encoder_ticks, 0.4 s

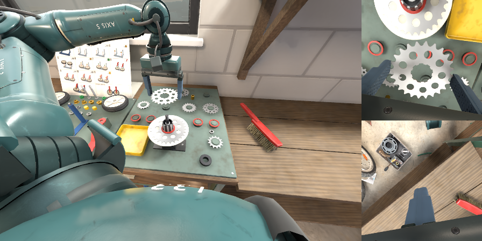R joints 134 62 -109 117 -63 100 -127, 361 -268 194, 0 0 -100, 0 100 0, 0. L joints 132 66 -114 117 -69 96 -110, 376 296 155, 0 1 -100, -37 93 0, 99. Torso joints 291. Base. Head 33 45. Camera 97 45 391, 59 39 -71, 55 -84 0
3573,2753,809,3374,1332,3180,606,0,3551,2796,746,3374,1259,3138,792,99,291,0,0,2048,2426,2560

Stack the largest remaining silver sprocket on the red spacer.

3573,2753,809,3375,1332,3180,607,0,3637,2753,785,3497,1387,3138,957,88,291,0,0,2048,2424,2560
